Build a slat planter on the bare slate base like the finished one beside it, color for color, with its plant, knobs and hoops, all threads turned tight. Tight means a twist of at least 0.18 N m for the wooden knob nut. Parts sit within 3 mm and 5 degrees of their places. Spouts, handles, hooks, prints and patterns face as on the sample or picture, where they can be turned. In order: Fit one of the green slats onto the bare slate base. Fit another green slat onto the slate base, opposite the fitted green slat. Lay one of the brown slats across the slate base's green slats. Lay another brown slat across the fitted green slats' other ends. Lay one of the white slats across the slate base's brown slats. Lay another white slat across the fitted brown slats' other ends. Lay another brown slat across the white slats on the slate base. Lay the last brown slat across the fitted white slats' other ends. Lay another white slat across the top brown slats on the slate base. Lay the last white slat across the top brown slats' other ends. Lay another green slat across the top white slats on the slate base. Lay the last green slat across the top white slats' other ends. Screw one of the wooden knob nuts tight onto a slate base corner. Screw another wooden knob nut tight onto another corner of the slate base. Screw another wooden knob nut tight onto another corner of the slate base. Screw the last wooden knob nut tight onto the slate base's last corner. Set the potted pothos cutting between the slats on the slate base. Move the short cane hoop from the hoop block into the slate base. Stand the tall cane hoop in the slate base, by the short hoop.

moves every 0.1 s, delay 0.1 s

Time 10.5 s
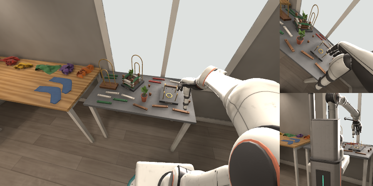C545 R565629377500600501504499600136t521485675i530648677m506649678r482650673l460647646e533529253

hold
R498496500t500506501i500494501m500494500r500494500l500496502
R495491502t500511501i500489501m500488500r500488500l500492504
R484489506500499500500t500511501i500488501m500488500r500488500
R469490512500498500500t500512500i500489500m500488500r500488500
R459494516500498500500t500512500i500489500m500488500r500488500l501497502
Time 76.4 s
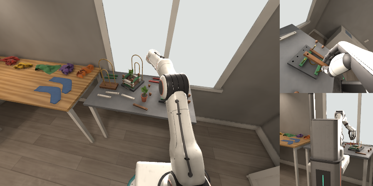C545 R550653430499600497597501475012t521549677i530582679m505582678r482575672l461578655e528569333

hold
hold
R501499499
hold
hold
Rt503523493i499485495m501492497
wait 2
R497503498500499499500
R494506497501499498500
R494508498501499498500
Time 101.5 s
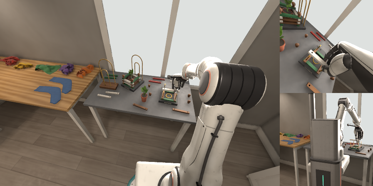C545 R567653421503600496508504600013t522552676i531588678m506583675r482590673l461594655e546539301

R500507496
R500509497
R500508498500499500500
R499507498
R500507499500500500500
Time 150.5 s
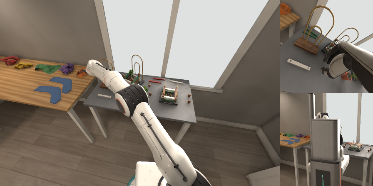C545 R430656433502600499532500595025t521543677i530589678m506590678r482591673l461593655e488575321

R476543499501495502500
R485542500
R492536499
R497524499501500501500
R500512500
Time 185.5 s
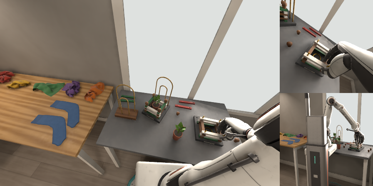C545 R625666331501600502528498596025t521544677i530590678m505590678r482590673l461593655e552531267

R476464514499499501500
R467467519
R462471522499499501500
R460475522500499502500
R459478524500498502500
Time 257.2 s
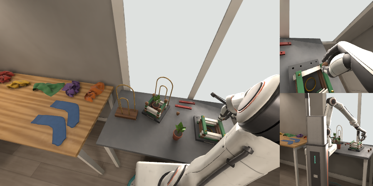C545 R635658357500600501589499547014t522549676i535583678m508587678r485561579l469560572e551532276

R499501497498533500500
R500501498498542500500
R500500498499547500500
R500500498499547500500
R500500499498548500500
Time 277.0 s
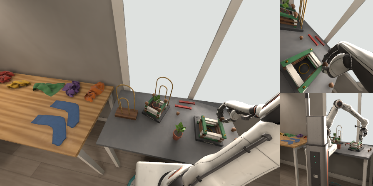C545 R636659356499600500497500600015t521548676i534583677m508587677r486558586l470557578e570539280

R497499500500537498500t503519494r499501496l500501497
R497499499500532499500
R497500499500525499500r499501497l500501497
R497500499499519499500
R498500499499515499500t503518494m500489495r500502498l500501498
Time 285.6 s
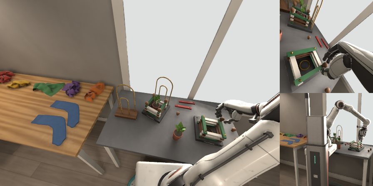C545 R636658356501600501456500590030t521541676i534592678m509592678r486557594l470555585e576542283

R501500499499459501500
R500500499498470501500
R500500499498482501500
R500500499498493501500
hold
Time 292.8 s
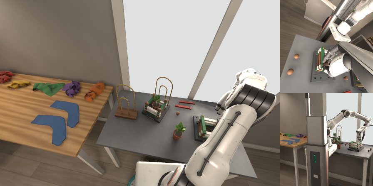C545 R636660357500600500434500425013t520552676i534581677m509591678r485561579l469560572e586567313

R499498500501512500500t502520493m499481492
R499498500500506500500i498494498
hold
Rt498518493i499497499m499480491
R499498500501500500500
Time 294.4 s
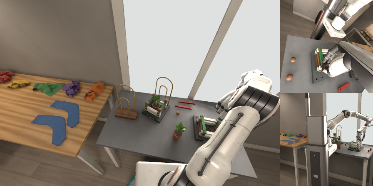C545 R636659357500600500424500435016t525550676i533581676m510594679r485561579l469560572e587568312

R498499499500465499500i500505501m499496499r500498506l502496506
R498499499500469499500t499499501m500495500l501498507
R498499499499479500500r500500503l501499506
R499499499499489500500t499500500m500498500l500501504
Rr500500503l501500503
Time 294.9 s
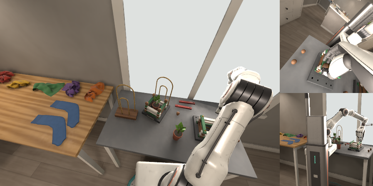C545 R636659357500600500471500404030t522541677i533592678m509593678r486558588l469556582e579562314

Rr500500503
Rr500500503
Rt500502500i500498500m500497500r500499503
R497499502t500504500i500496500m500495500
R495499505m500495500
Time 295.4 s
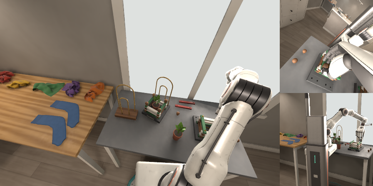C545 R636659357500600500474500404029t522541676i533592678m509592678r486558592l470555585e579562314

Rt500504500i500496500m500495500
R498499500500501500500t500503500i500496500m500500499
R499499499501503500500t500503500i500501500m500500499
R500499500501505500500t499504500
R500499499500508500500t500503499i500497499m500496499
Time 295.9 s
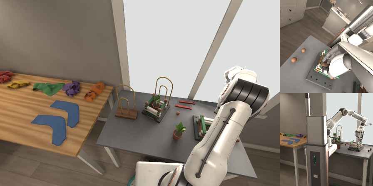C545 R635659359500600500471500404020t522547676i534587678m509589678r486557594l470555585e578563315

R500499499500513500500t501511496i499490497m500491497r500501497l500501497
R500499499500520500500t502516495i498488497m499489496r500500496l501500496
R500499499500525500500t502517494r500500496l501501496
R500499499501526500500t503518494i498489497m499489496r500500496l501501496
R500498499501525500500t505516495i498491497m500490496r500500496
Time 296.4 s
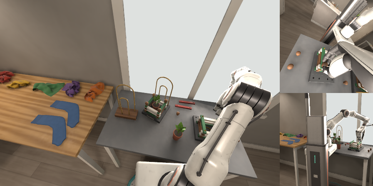C545 R635659358500600499444499417016t519549675i534585678m508588678r486557590l470556581e583567315

R499498499501521500500t507518495i498490497m500489496r500501496l500501497
R499499499501514500500t508520494i497489497m500487495r500501496l500501497
R499499500501507500500t507521493i497489496m500486494r500501496l500501497
R499499500r500501496l500501497
Ri497488496r500501497l500501497
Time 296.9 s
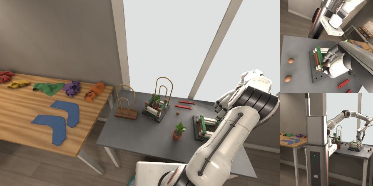C545 R635659358500600500420500440015t519550675i534585678m509588678r486558584l470558576e588568312

hold
Rt506516495i498491497m499490496r500501499
Rt502506499i499497499m500496499r500500501l500500501
Rt500499500i500501500m500501500
R499499500500499500500t500499500i500501500m500501500
Rt500498500i500501500m500502500
R499499499500498500500t500498500i500502500m500502500
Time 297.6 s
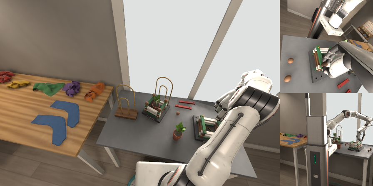C545 R635659358500600500420500439019t519548676i535587678m509589678r486558582l469559574e588568312

R499499499500495500500t500496500i499503500m500504500
R499499499500488500500i499503499m500503499
R499499500500480500500t500498500m500500499
R498499500500471500500t501498500i500501500m500499500r500499503l500499502
R498499500500465499500t502498500l501497507
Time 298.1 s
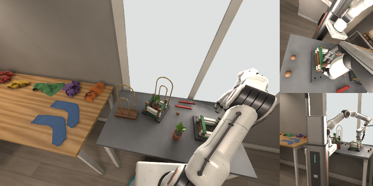C545 R635659358499600500433500426027t519544676i534591677m509593677r486558582l469559574e585568314

R498499499500470499500t502498501r500499508
R498498499500479499500l500500504
R499499499499489500500t501499501r499500506l500500502
Rl500500502
Rr500500503l501499503
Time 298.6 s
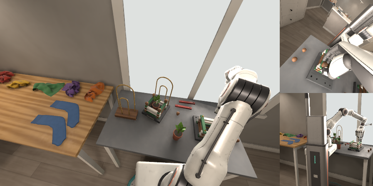C545 R635659359500600500474500404029t521542677i534591678m509592678r486557591l469557581e578562315

Rr500500502
Rt500504500i500497500m500497500l501499502
Rt500506500i500495500m500495500
Rt500506500i500495500m500495500
Rt500506500i500498500m500499500
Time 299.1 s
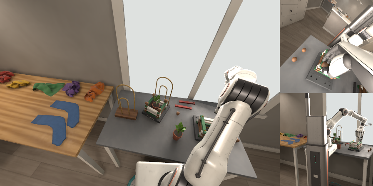C545 R635659359500600500473500404022t521545677i534588678m509589678r486557594l470555585e578563315

R500499499501501500500t500505500i500501500
R500499500501503500500t500505498i499497499m500496498
R499499499500505499500t501514495i498491497m499491496r500501497l500501497
R499499499500508500500t503522492i498486496m499486495r500500496l501501496
R500498500500513500500t503525491i498486496m499486495r500500496
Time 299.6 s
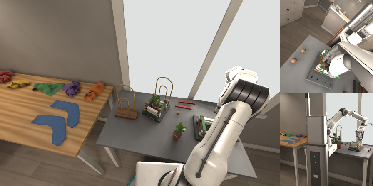C545 R635659359500600500468500405017t521549676i534587678m509588678r486557592l470556583e579563315

R500498499500520500500i498487496r500500496l501501496
R500498499500525500500r500500496
R500498499501526500500t506524492r500501496l501501497
R500498499501526500500r500501496l500501497
R499498499501521500500
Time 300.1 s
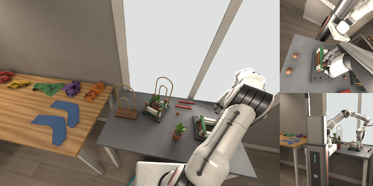C545 R635659358500600499432500426014t517550676i535585678m509588678r486558586l470557578e585568314

R499498499501515500500t510523492m500486494r500501496l500501497
R499498499501507500500
Rt511523492r499501497l500501497
hold
Rt512523492i496488496r499502498
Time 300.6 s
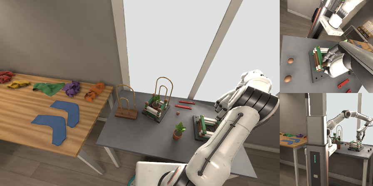C545 R635659358500600500420500440014t516551676i535585678m509588678r486559581l469559573e588569312

Rt509518495i497491497m499489496
Rt503506499i499497499m500496499r501500500
Rt499500500i501500500m500501500r500499501l500500501
Rt500499500i500501500r500499501
Rt500498500i500502500m500502500
Ri499502500m500502500
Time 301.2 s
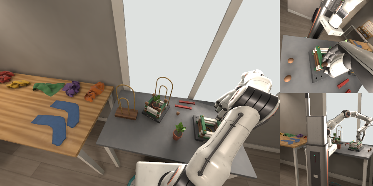C545 R635659358500600500420500440018t516549676i536587678m509589679r486559581l468559573e588568312

Rt501493499i499505499m500505499r500499502l501499501
Rt503493500i499506499m500506499r500497504l500499502
Rt504494501i499505500m500503500r500499509l501497505
Rt503497501i499502501m500499500l501499504
Rr500500505l502497505
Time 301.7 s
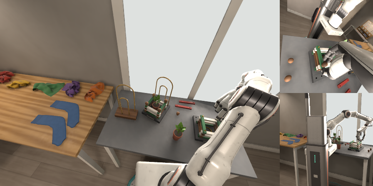C545 R635659358500600500420500440033t520541677i534594678m509595678r486557588l469557577e588568312

Rt501499500i500499500r500500503l501498504
Rr500500503l501498504
hold
R499498499r500500502l500500502
R499493499l500501502
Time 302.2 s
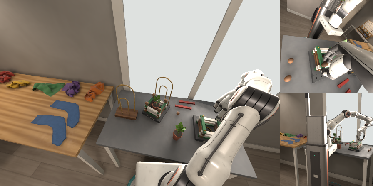C545 R635659358500600500420500440032t521540677i534593678m509593678r486557593l470554583e588568312

R499487498500497500500
R500484492500489500500
R503487487500482500500
R507493485500477500500
R511500485500474500500
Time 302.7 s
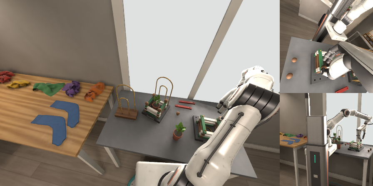C545 R637653355500600501434501425032t521540677i534593678m509593678r486557594l470555585e585565311

R515504487499474500500
R519507489499473500500
R523509493499473499500
R526511495500474499500
R528514497500474499500
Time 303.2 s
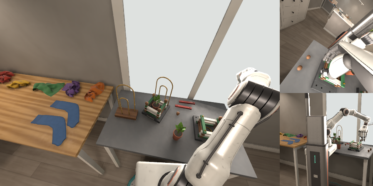C545 R648657350499600500479500402032t521540677i534593678m509593678r486557594l470555585e582562310

R531517499500474499500
R532522501500473499500
R530526502500474499500
R526529502501475498500
R521530502501478498500
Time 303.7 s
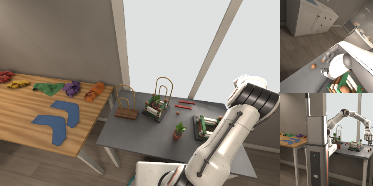C545 R664669350499600499528500404032t521540677i534593678m509593678r486557594l470555585e584565312

R511525501501485499500
R504517500501492499500
R501507499
hold
R499499500500500499500
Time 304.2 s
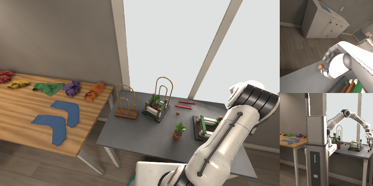C545 R669679351499600500546500411032t521540677i534593678m509593678r486557594l470555585e586566312

R499499500
hold
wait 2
R499502501
R499506504
R499510505
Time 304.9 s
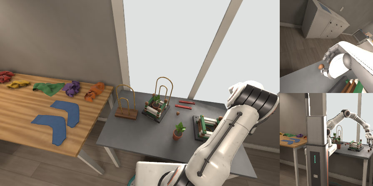C545 R669680351500600500546500411032t521540677i534593678m509593678r486557594l470555585e586567312

R500513503
R500513501
R499508500
R499504499
R499500499
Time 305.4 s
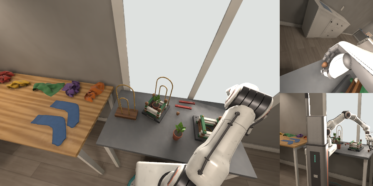C545 R669686353500600500546500411032t521540677i534593678m509593678r486557594l470555585e587571315

hold
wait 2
Rt500503500i500497500m500497500
Rt500506500i500495500m500495500
Rm500495500
Rt500505500i500495500m500495500
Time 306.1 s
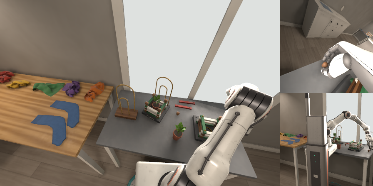C545 R669687353500600500546500411027t521542677i534591678m509591678r486557594l470555585e587571315

Rt500505500i500495500m500495500
Rt500500499i500495500m500499500
Rt500499500i500495500
Rt500503499i500499500m500498499
Rt501510498i499498499m500495498r500500498l500500499
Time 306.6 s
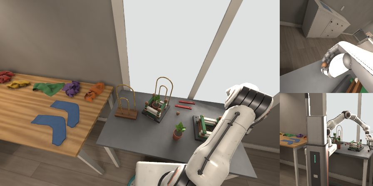C545 R669686353500600500546500411020t521544677i534583678m509587678r486557594l470555585e587571315

Rt502515496i499497498m500493497r500500496l501500496
Ri499495498r500500496l501501496
Rt501512497r500500496l501501496
Rr500500496l501501496
Rr500500496
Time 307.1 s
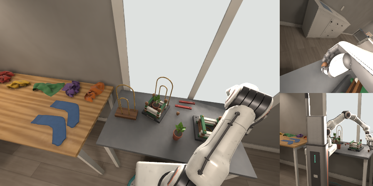C545 R669687353500600500546500411017t522547676i534584678m509587678r486557589l470556580e587571315

Rr500501496l500501497
R499498499r500501496l500501497
R499493499
R498486499500498500500r499501496l500501497
R492475497500492500500
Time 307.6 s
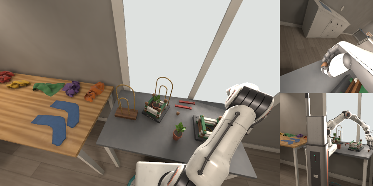C545 R669685353500600500547500412017t522547677i534584678m509587678r486558583l470558575e587570314

R485466495500486500500
R476462492500481500500t500513496i498494498m499492497r500502498l500501499
R470463489500477500500t501515496l500501499
R467467486500475500500t501517496i498493498m499491497r500502499
R467471485500475500500r499502499
